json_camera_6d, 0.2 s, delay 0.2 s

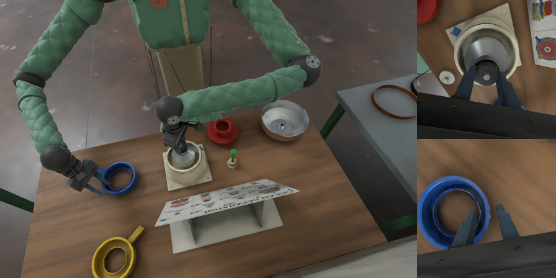R -422 193 886, 45 62 64, -39 78 -49, 35. L -106 27 844, 5 54 84, -34 80 -50, 35. Camera 895, -4 -54 -84
{"right": {"position": [-0.422, 0.193, 0.886], "rotation": [0.803, 0.032, -0.594, -0.391, 0.781, -0.487], "gripper": 0.035}, "left": {"position": [-0.106, 0.027, 0.844], "rotation": [0.940, 0.260, -0.220, -0.337, 0.798, -0.499], "gripper": 0.035}}

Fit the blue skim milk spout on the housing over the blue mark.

{"right": {"position": [-0.410, 0.212, 0.905], "rotation": [0.803, 0.032, -0.596, -0.391, 0.782, -0.485], "gripper": 0.000}, "left": {"position": [-0.107, 0.027, 0.843], "rotation": [0.395, 0.760, -0.516, -0.918, 0.354, -0.181], "gripper": 0.000}}
